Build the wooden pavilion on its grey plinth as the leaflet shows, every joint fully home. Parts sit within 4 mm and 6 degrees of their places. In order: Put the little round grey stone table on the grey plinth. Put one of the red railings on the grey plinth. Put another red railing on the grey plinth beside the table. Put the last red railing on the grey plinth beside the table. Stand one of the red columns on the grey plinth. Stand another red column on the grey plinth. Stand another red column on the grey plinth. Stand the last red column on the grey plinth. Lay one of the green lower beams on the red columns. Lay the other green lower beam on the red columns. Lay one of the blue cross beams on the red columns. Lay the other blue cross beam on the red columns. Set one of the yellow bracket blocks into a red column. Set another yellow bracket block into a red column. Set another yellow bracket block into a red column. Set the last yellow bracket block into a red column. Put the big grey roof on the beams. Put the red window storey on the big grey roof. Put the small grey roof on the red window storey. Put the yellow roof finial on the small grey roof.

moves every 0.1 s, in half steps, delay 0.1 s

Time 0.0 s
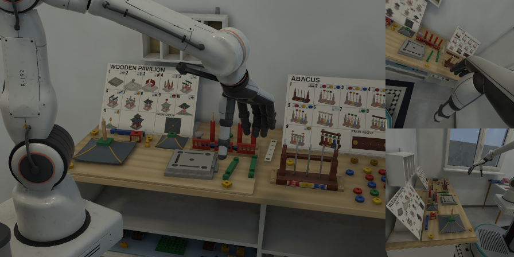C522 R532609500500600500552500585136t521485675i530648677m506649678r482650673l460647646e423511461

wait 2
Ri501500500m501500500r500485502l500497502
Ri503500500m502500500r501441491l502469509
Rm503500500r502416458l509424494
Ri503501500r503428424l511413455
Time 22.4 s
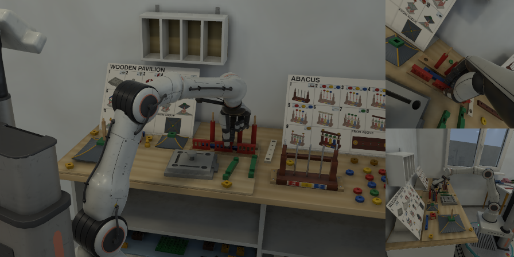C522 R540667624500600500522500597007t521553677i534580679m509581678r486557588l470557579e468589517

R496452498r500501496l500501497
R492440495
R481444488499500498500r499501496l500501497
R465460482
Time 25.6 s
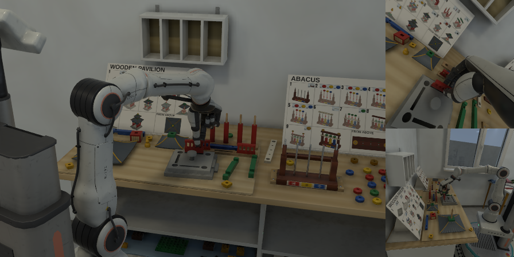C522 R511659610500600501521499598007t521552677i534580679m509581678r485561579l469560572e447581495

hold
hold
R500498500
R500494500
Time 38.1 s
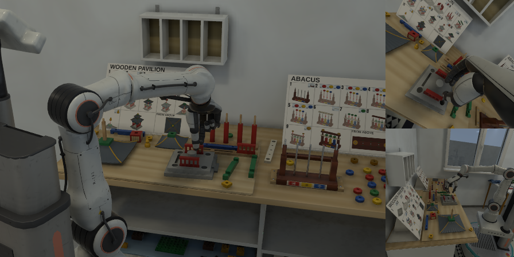C522 R512652592500600500517500599027t521542676i534590678m509591678r486557593l469555585e439581486

R583506557
R584504558501504497500
R585504555
R581504553503504498500
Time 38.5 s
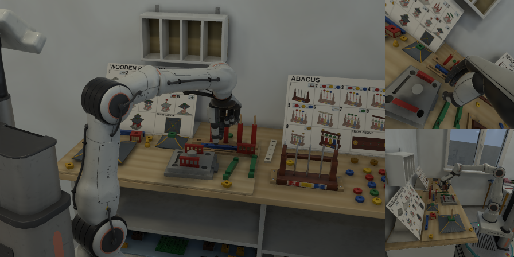C522 R528653603499600499519501598027t521542676i534591678m509591678r486557593l469555585e455583501

R581506553503504498500
R576506549
R563510540
R543510527502502496500
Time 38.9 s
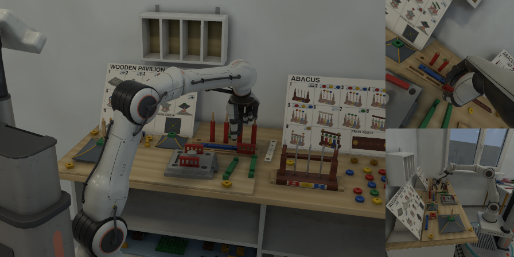C522 R547655616499600498521502598027t521542676i534591678m509591678r486557593l469555585e470589514

R525512517
R513510509503502498500
hold
hold
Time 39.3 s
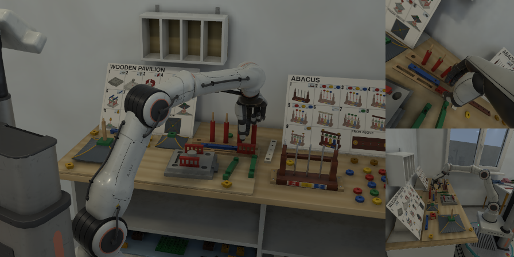C522 R554657621500600499522501598027t521542676i534591678m509591678r486557593l469555585e475593519

hold
hold
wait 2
R497496499
hold
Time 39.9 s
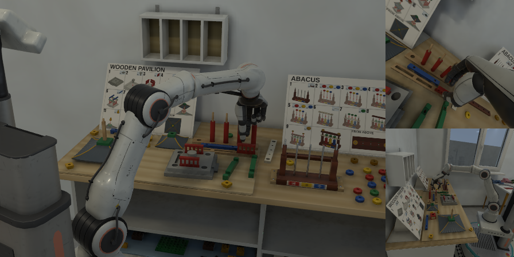C522 R554657621500600500522500597027t521542676i534591678m509591678r486557593l469555585e475592519

hold
hold
R502506499
R502514499
R500526500
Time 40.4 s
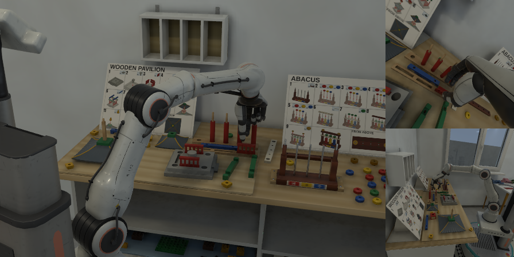C522 R554658621500600500522500597027t521542676i534591678m509591678r486557593l469555585e475592519

R500532500
R499534498
R499528498t501503500i500498500m500497500
R499516498t501505500i500496500m500495500
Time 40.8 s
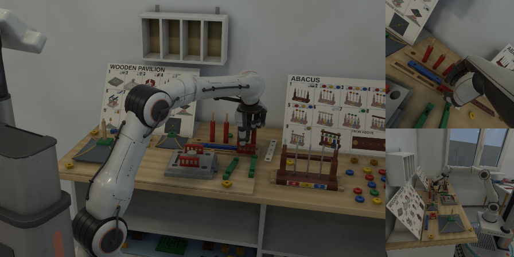C522 R554664621500600500522500597027t521542676i534591678m509591678r486557593l469555585e475593519

R499508498m500495500
R499502498t500504500i500496500m500494500
Rt500504500i500496500m500494500
Ri500496500m500494499
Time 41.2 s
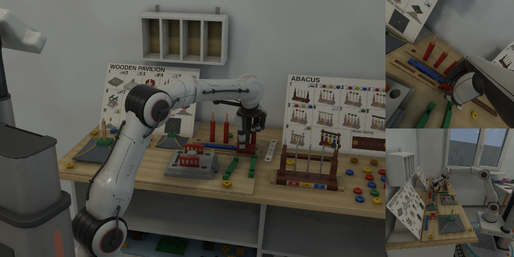C522 R554667621500600500522500597018t522547676i534586678m509585678r486557593l469555585e475593519

Rt500504500i500496500m500494499
Rt500504500i500496500m500498500
Rt500499500i500496500m499500500
Ri500495500
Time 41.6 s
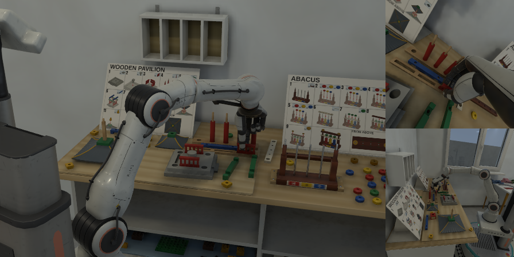C522 R554667621500600500522500597010t522550677i534582678m509580678r486557593l469555585e475593519

Rt500506498i499499499m500496498r500500499l501500499
Rt501514496i499498498m500494497r500500496l501501496
Rt501519495i499496498m500492497
R499494498t501516495i499494498r500500496l501501496
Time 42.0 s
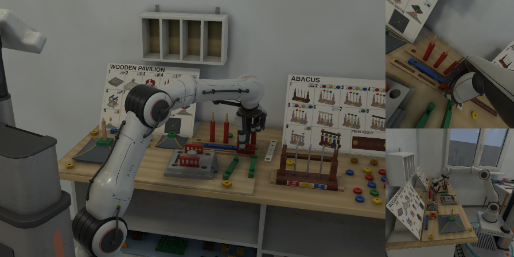C522 R554667621500600500522500597008t522550676i533581678m509580678r486557592l470556584e475593519

R499482498t501514496r499500496l501501496
R496466498500502500500m499491496r499500496
R485456495500510500500r500501496l500501497
R473454491497520499500r500501496l500501497
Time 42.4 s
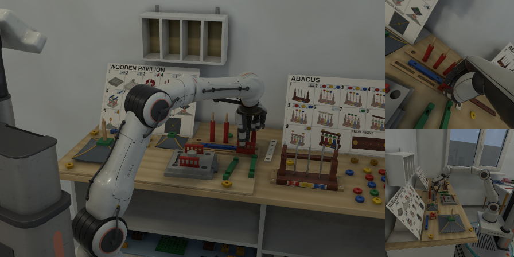C522 R554665621500600500523500597007t522552676i534581678m509580678r486557587l470557579e475592519

R459460488497528499500
R454464487497534499500r500501496l500501497
R448470485498536501500
R448472485497538502500l500501497
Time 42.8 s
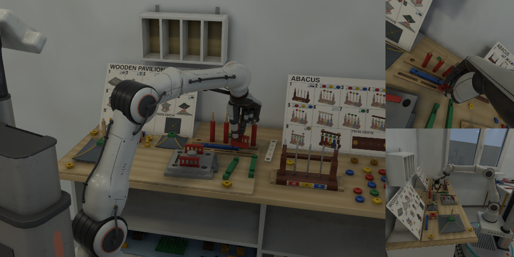C522 R547656619500600499541501591007t522552676i534581678m509580678r486558583l469558575e466587514

R448476485496536500500r499502498
R448478485496536500500
R447480484496536500500
R449482483496536500500
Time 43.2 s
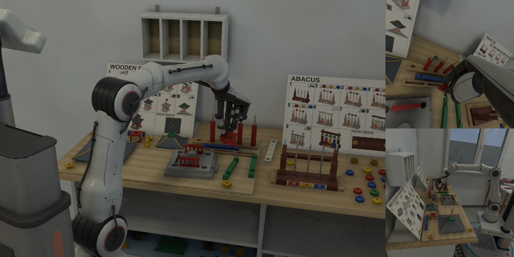C522 R535651615498600498565503576007t522552676i534581678m509580678r486560580l469559572e456584507

R450484484497536502500
R448484485497536502500
R448484485497536502500
R449486483495536503500
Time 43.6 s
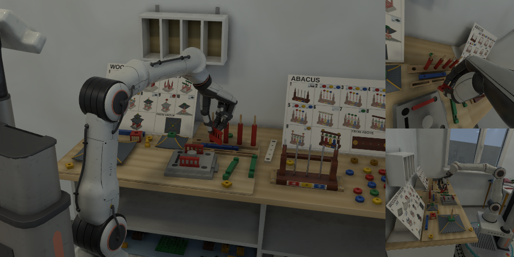C522 R524647612497600498584504555007t522552676i534581678m509580678r486560580l469559572e450582502

R449490483495536503500
R450490484496536505500
R450494484496536505500
R450498484496536505500
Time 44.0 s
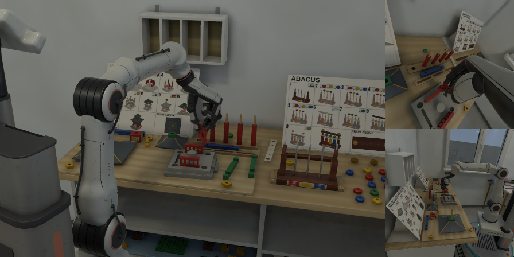C522 R515645609495600498594505533007t522552676i534581678m509580678r486560580l469559572e447582500

R450504484498536504500
R453510485498534504500
R455518486496532505500
R461526487496528505500
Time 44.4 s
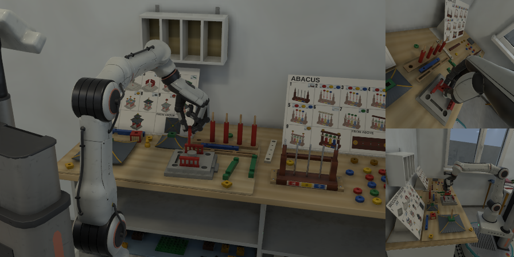C522 R504645606493600500600507506007t522552676i534581678m509580678r486560580l469559572e446582500

R466540488496524505500
R473548491498518504500
R485544495497510502500
R493530497498504501500
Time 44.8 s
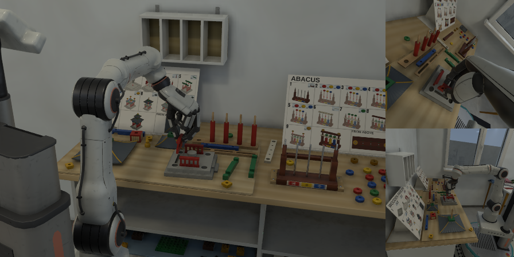C522 R495653603491600501598510484007t522552676i534581678m509580678r486560580l469559572e445582502

R499516498
hold
hold
hold
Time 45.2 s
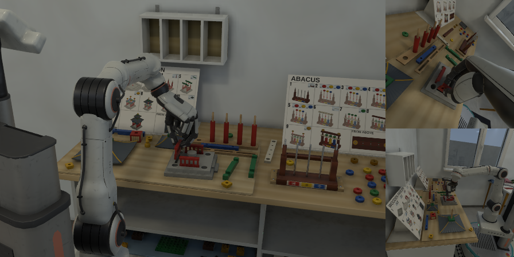C522 R495657603490600501598510482007t522552676i534581678m509580678r486560580l469559572e446582503

R494502499497492492500
R490504499495488484500
R492506498497490488500
R499504498
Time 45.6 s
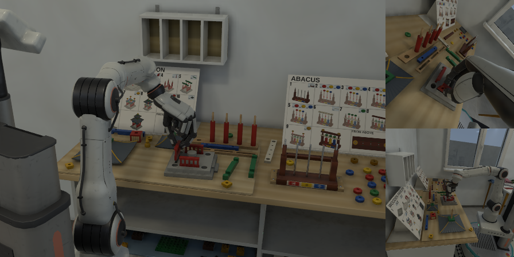C522 R494658603497600498599503488007t522552676i534581678m509580678r486560580l469559572e445582503

R501502497
hold
hold
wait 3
R501502497
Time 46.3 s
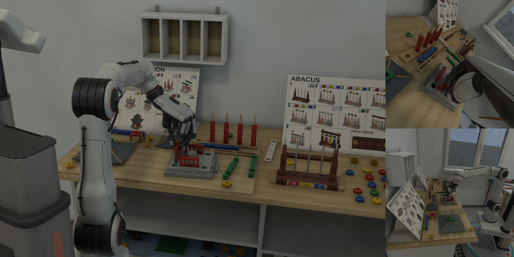C522 R494659603498600498599502489007t522552676i534581678m509580678r486560580l469559572e445582502

R501504497
R502508499
R500508500
R499506498
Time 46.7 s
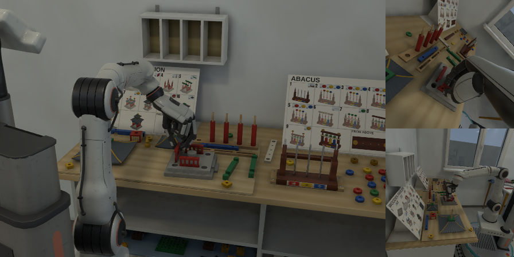C522 R494660603498600498599502489007t522552676i534581678m509580678r486560580l469559572e445582502

hold
hold
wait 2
Rt501513496m500491495r500501499
R503500498
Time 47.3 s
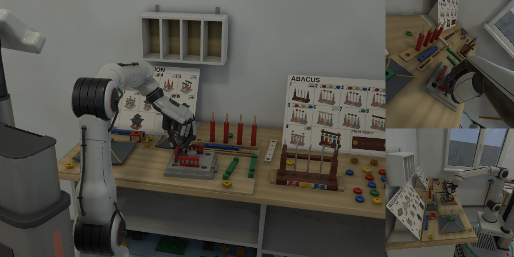C522 R494661603498600498599502489007t522552676i534581678m509580678r486560580l469559572e445582502

hold
hold
hold
R502504499
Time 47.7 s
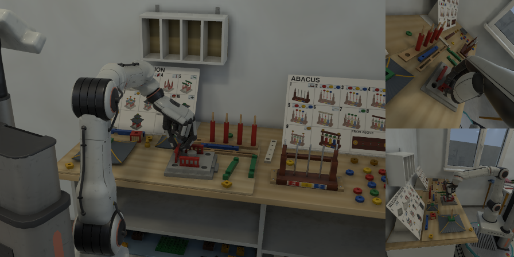C522 R494661603498600498599502489007t522552676i534581678m510579677r486561579l469559572e445582502

R502512499500498500500
R502512499
R502508499t500510497i499495498m499493497
R502504499t500503499i500498499m500498499
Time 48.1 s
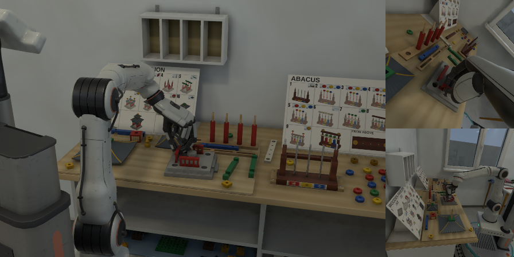C522 R494663603497600498599502490007t522552676i534581678m509579677r486561579l469559572e445582502

R501504497t500499500i500501500m500501500
Rt500499500i500502500m500502500
Rt500499500i500503500m500502500
Rt500498500i500503500m500503500
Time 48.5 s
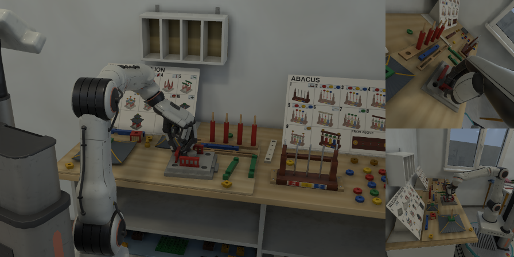C522 R494664603498600498599502490011t522550677i534582678m509580677r486561579l469559572e445582502

Rt500495499i500505500m500508500r500499502l500499502
R502500499t500495500m500509501
Rt500497500m500510502r500497509l501497507
Rm500510503r500498506l501498504
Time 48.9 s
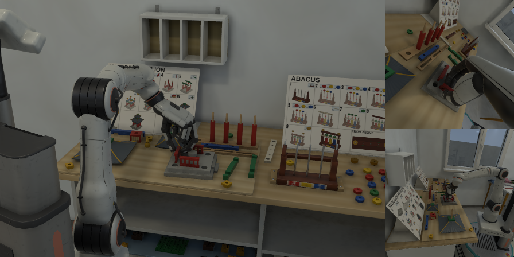C522 R494664603498600498599502490018t522546676i534587678m509583676r486560581l468559573e445582502

R502502499500500500500m500510503r500496506l501498508
Rm500510503r500498505
Rm500510503l501499506
R505496497r500500503
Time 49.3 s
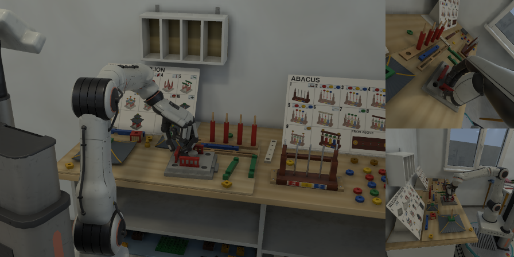C522 R494663603499600498599501490021t522545676i534588678m509586676r486556589l469556582e445582503

R506480498t499500500m500510504r500501502
R514460503501496502500r500501502
R527440509501492502500
R544432517500488500500t500496500i500505501m500500499
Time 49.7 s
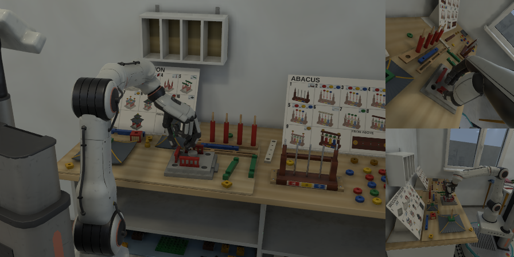C522 R496658604498600498600502492026t521544677i534588678m509596680r486557593l470555585e445582502

R562436527502482499500m500497498
R578446534502476499500i500504500
R587458537502472499500
R591468540502472499500
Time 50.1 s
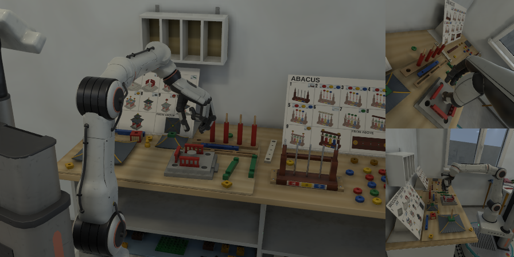C522 R510645610498600497600502506031t521541677i534592678m509594678r486557593l470555585e447583506

R595476542503472498500
R595480542505472497500
R595482542505472497500
R598484543505470497500
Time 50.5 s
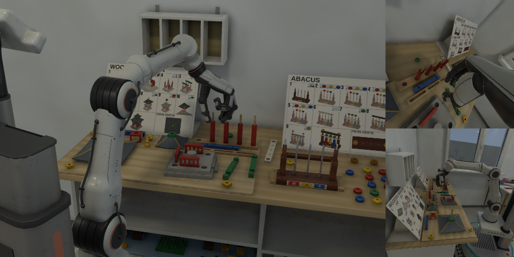C522 R530640620498600497596502528031t521541677i534592678m509593678r486557593l470555585e454585514

R595488542505472497500
R595488542505472497500
R595488542503472498500
R588490539504474500500
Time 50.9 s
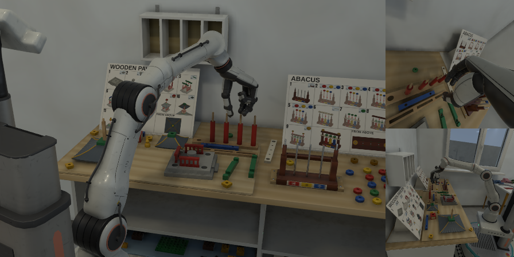C522 R550637629499600497588502548031t521541677i534592678m509593678r486557593l470555585e466592525

R572496532506478498500
R555500524505484497500
R536504515503490498500
R521506511503494498500
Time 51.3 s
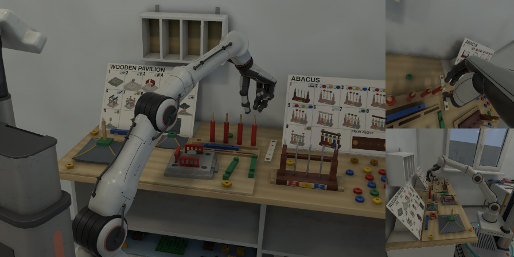C522 R565637636500600498580501561031t521541677i534592678m509593678r486557593l470555585e479603536

R509502504
hold
hold
hold
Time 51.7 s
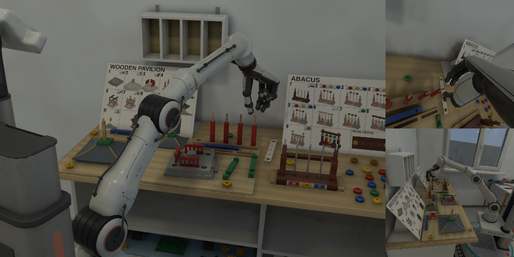C522 R567637636500600499578500562031t521541677i534592678m509593678r486557593l470555585e481605537

hold
hold
R498498501
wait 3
R499506498
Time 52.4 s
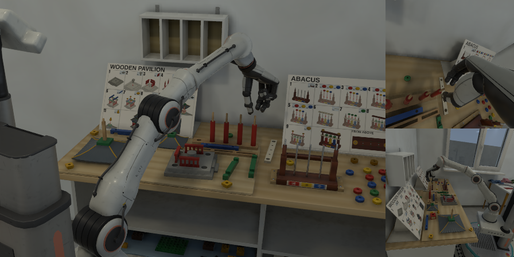C522 R567637637500600499579500562031t521541677i534592678m509593678r486557593l470555585e481605537

R500516500
R500530500
R499544498
R499556498
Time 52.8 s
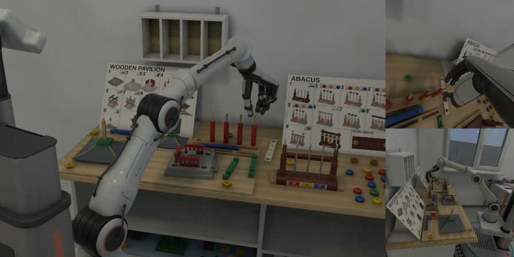C522 R567641637500600499578500562031t521541677i534592678m509593678r486557593l470555585e480604536

R499562498
R499556498500500500500
R499538498t500503500i500498500m500496499
R501520497t500505500i500496500m500494499
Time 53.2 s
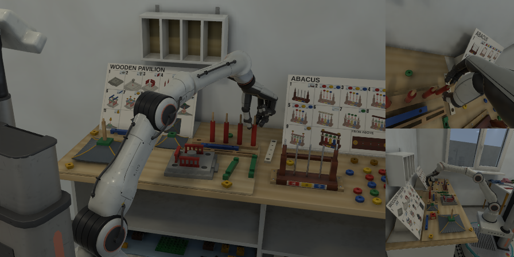C522 R567653637500600499578500562031t521541677i534592678m509593678r486557593l470555585e479602534

R501510497t500505500m500495500
Rt500504500i500496500m500496500
R499500498t500504500i500496500m500496500
Rt500504500i500496500m500495500
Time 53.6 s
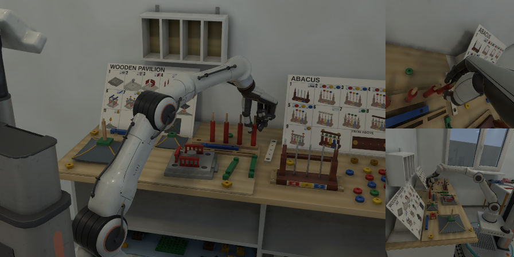C522 R567657637500600499578500562022t521545677i534589678m509588678r486557593l470555585e478601534

Rt500504500i500496500m500496500
Rt500504500i500496500m500496500
Rt500499500i500498500m500495500
Rt500501500i500499500m501500500
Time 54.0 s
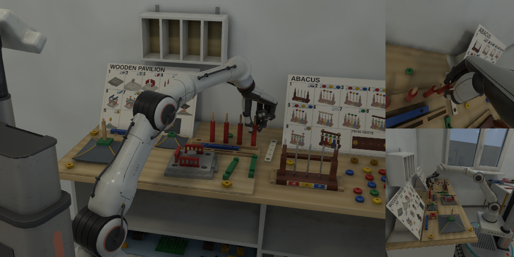C522 R567658637500600499578500562013t521549677i534584678m509583678r486557593l470555585e478601534

Rt501507498i499498499m500499499r500500499l500500499
Rt501514496i499495498m500498498r500500496l501500496
Rt501512497m499496498
R499494498i499494498m500495498r500500496l501501496
